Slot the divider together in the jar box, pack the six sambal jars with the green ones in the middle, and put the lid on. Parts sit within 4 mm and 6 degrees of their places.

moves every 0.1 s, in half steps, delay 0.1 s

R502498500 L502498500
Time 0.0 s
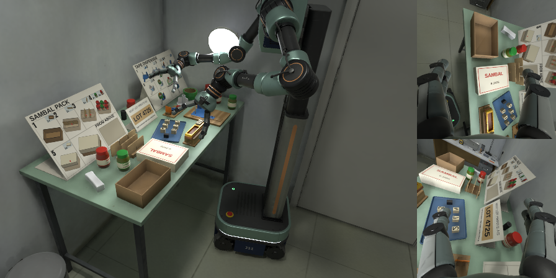C532 R446655637453534419415457531126t500425646i512574647m488574647e550616669 L489646511443579478423457547126t500575645i512426647m488426647e575578468

B500503498
B502510494
R502498500 B504521489
L500500496 B506531483
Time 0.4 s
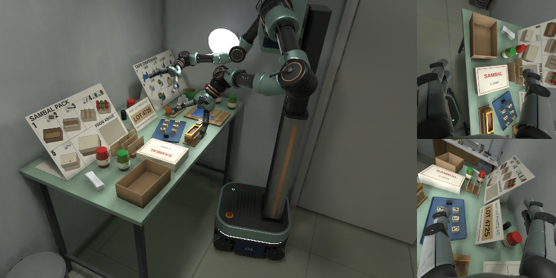C532 R446655636452534419416457532126t500425646i512574647m488574647e550616666 L487645510442579478424457548126t500575645i512426647m488426647e571578464

B507541477
B509549472
B510555470
B512561466
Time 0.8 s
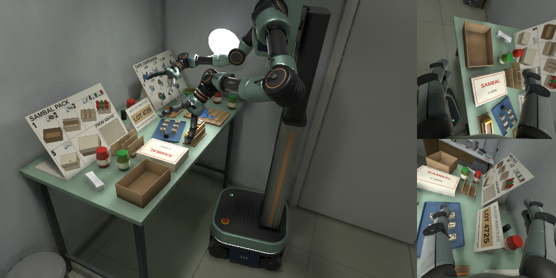C532 R442655627446534423418457539126t500425646i512574647m488574647e548616650 L472646498441579483428457554126t500575645i512426647m488426647e554579448

B513566463
B513567462
B513566463
B513566462
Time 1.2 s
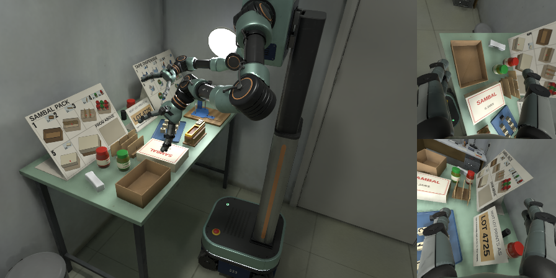C532 R435655617438535430423457548126t500425646i512574647m488574647e543616628 L451646485439579490434457562126t500575645i512426647m488426647e527579426

B512563464
B510557468
B510553470
B508545474
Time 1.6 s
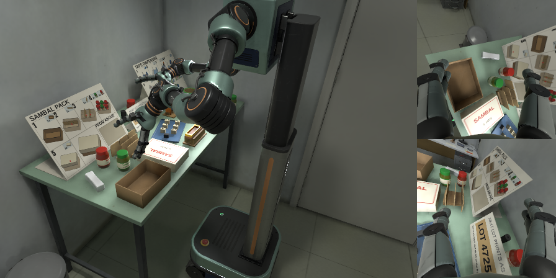C532 R429655609431535437428457555126t500425646i512574647m488574647e537616609 L431646476439579496441457568126t500575645i512426647m488426647e501579410

B506535480
B505527485
B503517491
hold
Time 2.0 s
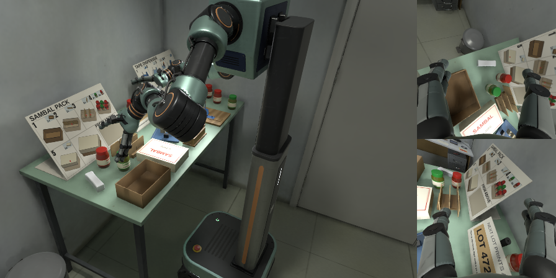C532 R425655605428535440431457558126t500425646i512574647m488574647e534616600 L421646472439579499444457571126t500575645i512426647m488426647e488579403

hold
hold
hold
hold
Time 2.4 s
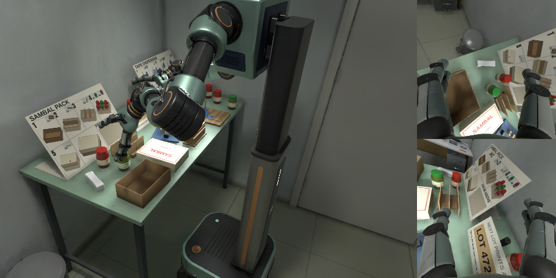C532 R426655606428534440431457559126t500425646i512574647m488574647e534616600 L422646473438579499444457571126t500575645i512426647m488426647e488578403

hold
hold
hold
hold
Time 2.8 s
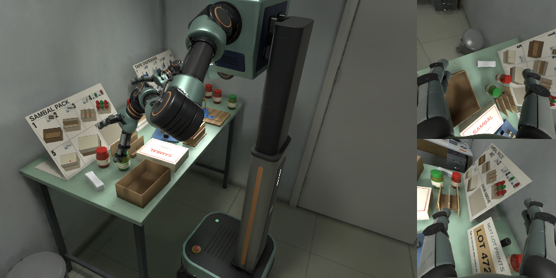C532 R425655605428535440431457558126t500425646i512574647m488574647e534616600 L421646472438579499444457571126t500575645i512426647m488426647e487578402

hold
R502504500 L502504500e500508500
R502518500e498518502 L502518498e500522500
R502532500e498532502 L502534500e504538502
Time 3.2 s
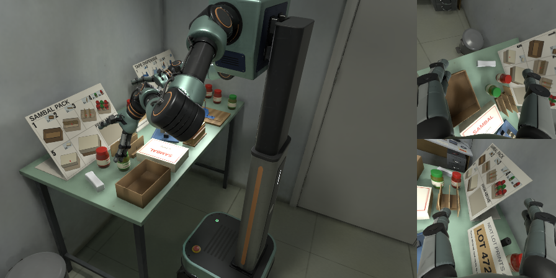C532 R425657605428535440431457558126t500425646i512574647m488574647e533617600 L422648472438579499444457571126t500575645i512426647m488426647e488580403

R502540500e498540502 L502540500e504548502
R502538500e500542500 L502536500e496540500
R502524500e500530500 L502524500e492524499
hold
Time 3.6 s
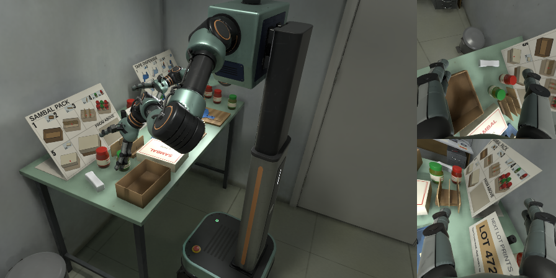C532 R425664605428535440431457558126t500425646i512574647m488574647e534626600 L421656472438579499444457571126t500575645i512426647m488426647e487588402

hold
hold
hold
hold
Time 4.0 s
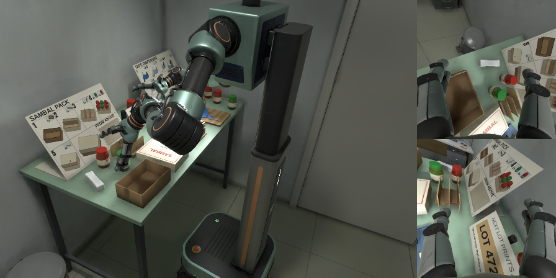C532 R425665605428535440431457558126t500425646i512574647m488574647e534626600 L421656472438579499444457571126t500575645i512426647m488426647e487588402

L501498508508496499500t500493500i500507500m500507500
L503498516516490497500t500488500i500512500m500512500
L502496522524484498500t500488500i500512500m500512500
L502496526528480496500t500490500i500511500m500511500
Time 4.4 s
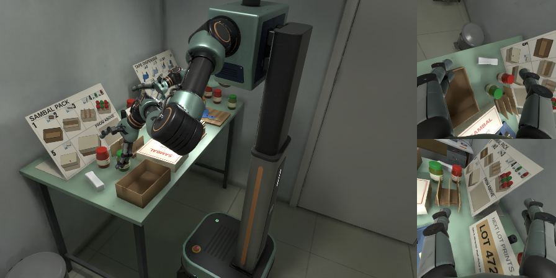C532 R425665605428535440431457558126t500425646i512574647m488574647e533626600 L421656475439580502440452564115t500567646i512435647m488435647e487589403

L502496528531480495500t500493500i500511500m500511500
L501498530533480495500t500495500i500511500m500511500
L502498528533478495500t500495500i500511500m500511500
L502498526531478493500t500494500i500511500m500511500
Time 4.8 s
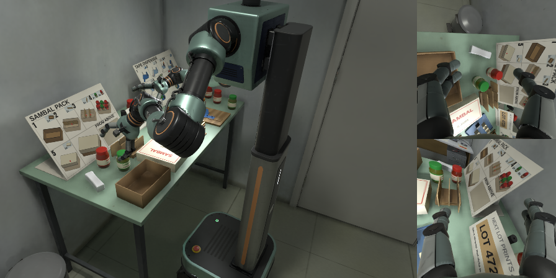C532 R425665605428535440431457558126t500425646i512574647m488574647e534626600 L421656482441580513428441538091t500557646i512449647m488449647e489592404

L502498526529478493500t500493500i500511500m500511500
L500500526529478491500t500492500i500511500m500511500
L500500524529478491500t500491500i500512500m500512500
L500500524529478489500t500491500i500512500m500512500
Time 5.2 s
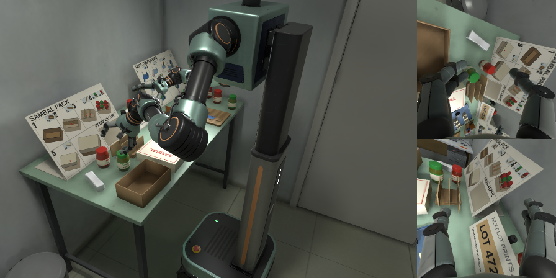C532 R425665605428535440431457558126t500425646i512574647m488574647e534626600 L421656487444580520420441512070t500549646i512462647m488462647e491597406

L502498526529476489500t500491500i500512500m500512500
L502500524527476486500t500492500i500512500m500512500
L500500524527476486500t500489500i500513500m500513500
L500500522527476486500t500488500i500513500m500513500
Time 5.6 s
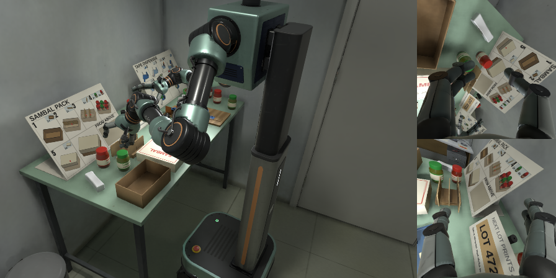C532 R425665605428535440431457558126t500425646i512574647m488574647e534626600 L421657493448581528415450485046t500538646i512475647m488475647e492602409

L500500522525476486500t500488500i500506500m500506500
L500500522525476484500t500487499i500505499m500505499
L500500524526476482500t500487499
L500502522524478482500t500496499i500505499m500505499
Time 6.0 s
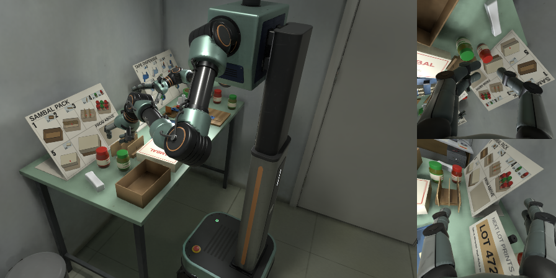C532 R425665605428535440431457558126t500425646i512574647m488574647e534626600 L420657498452581534415465461023t500523646i512483646m488483646e493606413

L500502522524476482500t500492496i500509497m500509497
L498502522524476482500t500498500i500499500m500499500
L498502524522476480500t500491498i500504499m500504499
L500502524522476480500t500502502i500496502m500496502
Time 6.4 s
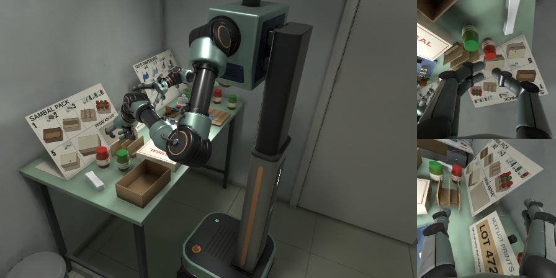C532 R425665605428535440431457558126t500425646i512574647m488574647e534626600 L420658503457581540420486442013t500517644i512487645m488487645e494612418

L500502522520476480500t500499500i500501500m500501500
L498502522520476478500t500493498i500505498m500505498
L498502524520476478500t500500501i500498501m500498501
L498504524520474478500
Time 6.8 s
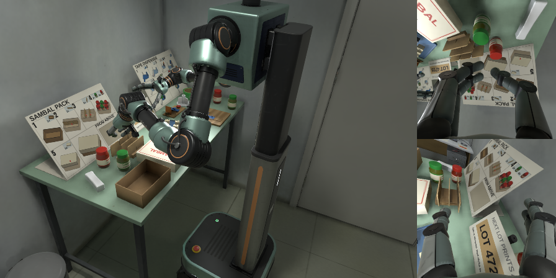C532 R425665605428535440431457558126t500425646i512574647m488574647e534626600 L419659509462581545431508428006t500513643i512489645m488489645e494617423

L498504524518476478500t500504502i500495502m500495502
L498504524518476476500
L498504524516476475500
L498504526516476473500
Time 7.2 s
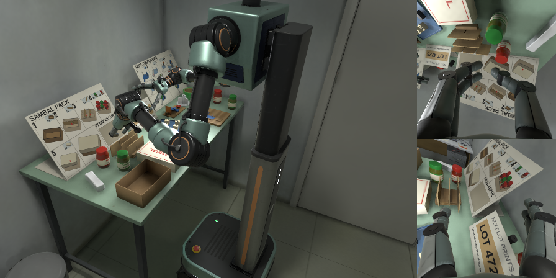C532 R425665605428535440431457558126t500425646i512574647m488574647e534626600 L418660513468581549447527420014t500516645i512485647m488485647e494621428

L498504526514476473500
L498506526514476473500
L498506526514476473500
L496506526512478473500
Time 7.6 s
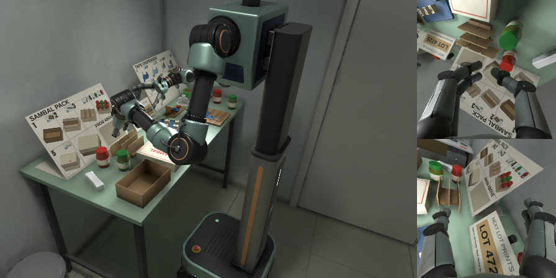C532 R425665605428535440431457558126t500425646i512574647m488574647e534626599 L418662519475581552469545416015t500516645i512485647m488485647e492625436

L496508526510478473500
L496508528510476473500
L496508528509476471500
L496508528509478471500
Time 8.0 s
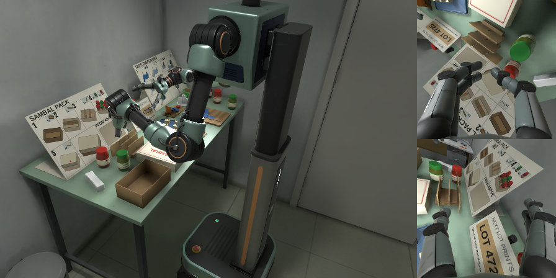C532 R425665605428535440431457558126t500425646i512574647m488574647e534626599 L416664526484582555498556417015t500516645i512485647m488485647e489629447

L495508530507478470500
L495508530505478470500
L495510530505476470500
L495510530503476470500
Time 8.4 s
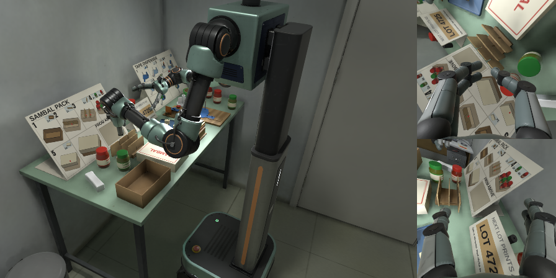C532 R425665605428535440431457558126t500425646i512574647m488574647e534626599 L415667532493582557525557422015t500516645i512485647m488485647e486631456

L495510530503478470500
L493510530501478470500
L493512530499478470500
L493512532499476468500
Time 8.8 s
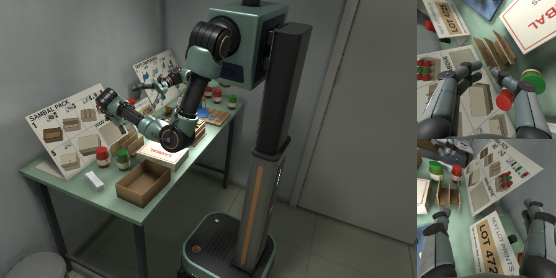C532 R425665605428535440431457558126t500425646i512574647m488574647e534626599 L414670539502582557550548428015t500516645i512485647m488485647e481631466

L493514532497476470500
L493514534497478470500
L491514531495478469500
L491514531493476471500
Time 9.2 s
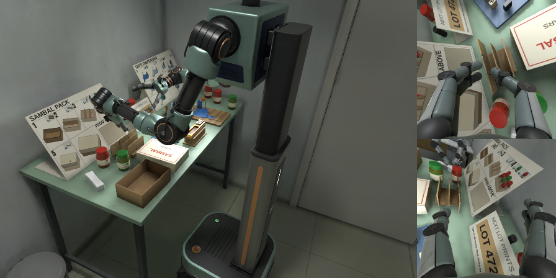C532 R425665605428535440431457558126t500425646i512574647m488574647e534626599 L412673546512582556571532438015t500516645i512485647m488485647e475630476

L493514532492476473500
L493514532493478471500
L493512530491478471500
L494512526490480475500
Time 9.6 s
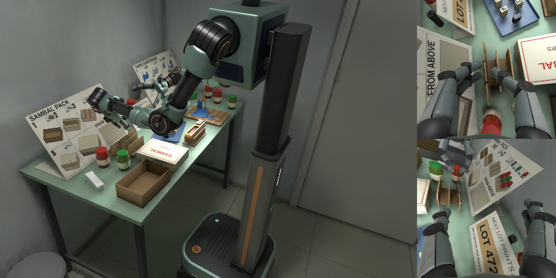C532 R425665605428535440431457558126t500425646i512574647m488574647e534626599 L410677553521582553586511450015t500516645i512485647m488485647e469626485

L496508520494484481500
L499504514495490488500
L499502506
hold
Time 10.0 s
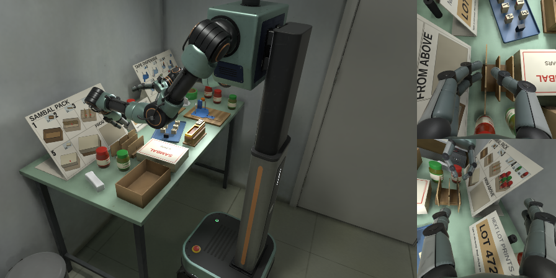C532 R425665605428535440431457558126t500425646i512574647m488574647e534626599 L409679557525582552590500457015t500516645i512485647m488485647e465623489

hold
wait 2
L502496498500498500500
hold
hold
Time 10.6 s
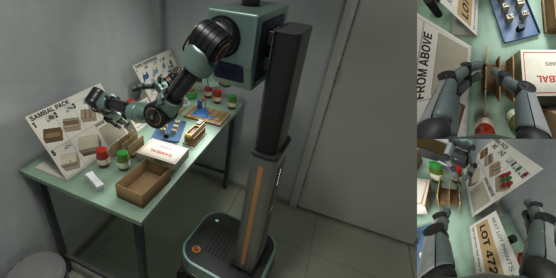C532 R425665605428535440431457558126t500425646i512574647m488574647e534626599 L409678557524582552591500458015t500516645i512485647m488485647e466623489

hold
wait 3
L501518494
L499540490
L499556490
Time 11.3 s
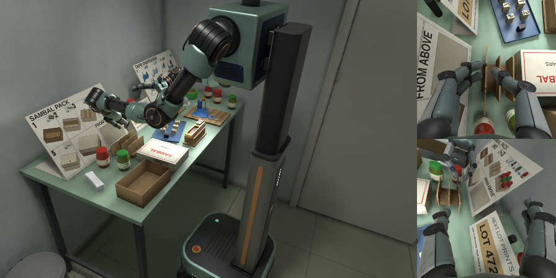C532 R425665605428534440431457558126t500425646i512574647m488574647e534626599 L409680556525582552591500458015t500516645i512485647m488485647e465623489

L499558494
L500550496
L502536498
L502518500
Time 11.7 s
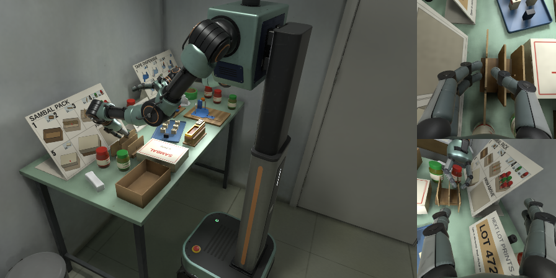C532 R425665605428535440431457558126t500425646i512574647m488574647e534626599 L409693555525582552590500457015t500516645i512485647m488485647e462621491

L502506500
hold
hold
hold
hold
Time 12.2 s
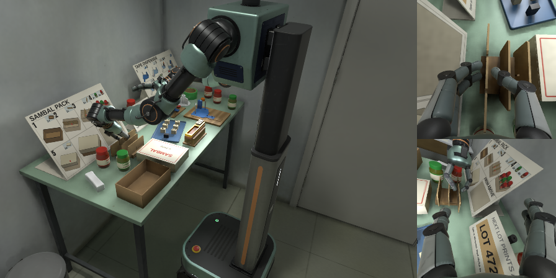C532 R425665605428535440431457558126t500425646i512574647m488574647e534626599 L409695555524582552591500458015t500516645i512485647m488485647e462621491

L504498498
hold
hold
hold
Lt500495500i500506500m500506500
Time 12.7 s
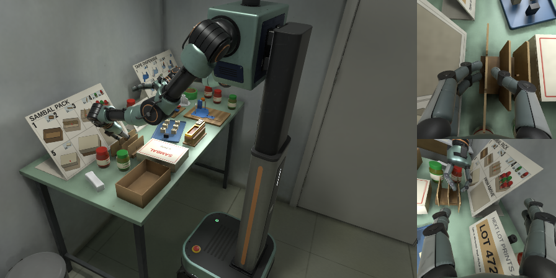C532 R425665605428535440431457558126t500425646i512574647m488574647e534626599 L409695555524582552591500458015t500516645i512485647m488485647e462621491

hold
hold
Lt500495500i500506499m500506499
Lt500495500i500506500m500506500
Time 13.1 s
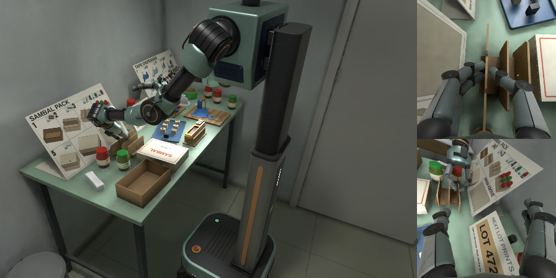C532 R425665605428535440431457558126t500425646i512574647m488574647e534626599 L409695555524582552591500458004t500511645i512491647m488491647e462621491

hold
Lt500496498i500503498m500503498
Lt500488493i500509495m500509495
L502486500t500480488i500515491m500515491
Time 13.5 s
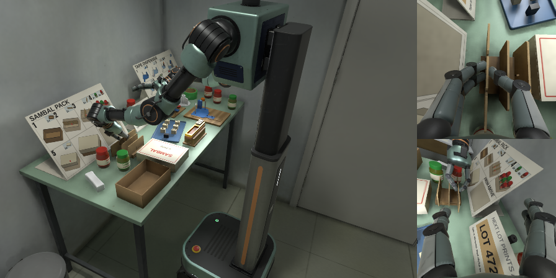C532 R425665605428535440431457558126t500425646i512574647m488574647e534626599 L409695555524582552591500458000t500509645i512493646m488493647e462621491

L502464500t500479487i500516491m500516491
L504436496i500517492m500517492
L507412495t500480489i500516492m500516492
L514406479502500500500
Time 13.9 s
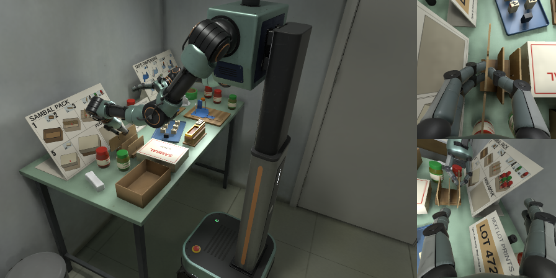C532 R425665605428534440431457558126t500425646i512574647m488574647e534626599 L409683554524582552591500458000t500508644i512493646m488493646e466624488

L526416452
L541438425502500500500
L550466410
L555484400502502500500
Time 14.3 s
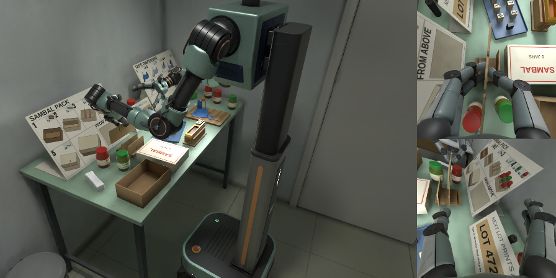C532 R425665605428534440431457558126t500425646i512574647m488574647e534626599 L416669541523582553591502458000t500508644i512493646m488493646e473629472

L553492398
L553498400502500500500
L555500400502500502500
L557502399
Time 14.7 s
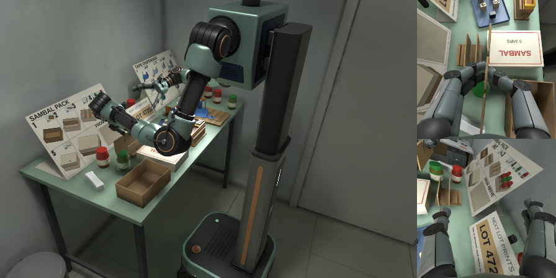C532 R425665605428534440431457558126t500425646i512574647m488574647e534626599 L428669519522582553591503458000t500508644i512493646m488493646e482626444

L555506400
L555510400502502500500
L553510402502502502500
L550510410
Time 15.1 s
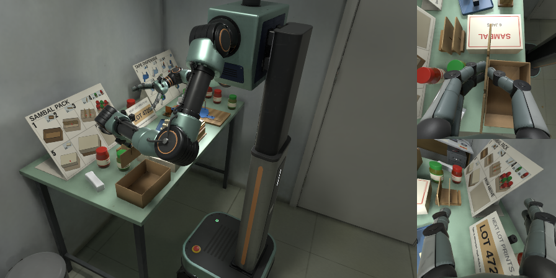C532 R425665605428535440431457558126t500425646i512574647m488574647e534626600 L439671498521582554590505457000t500508644i512493646m488493646e486607415

L543510423
L531512447
L519520472
L509518489
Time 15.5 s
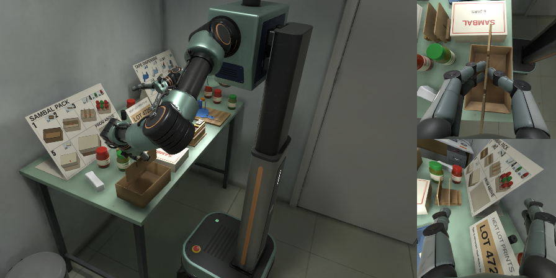C532 R425665605428535440431457558126t500425646i512574647m488574647e533626600 L445674485521582554590505457000t500508644i512493646m488493646e483589404

L506508497
R504498500 L502500498
hold
L502498500
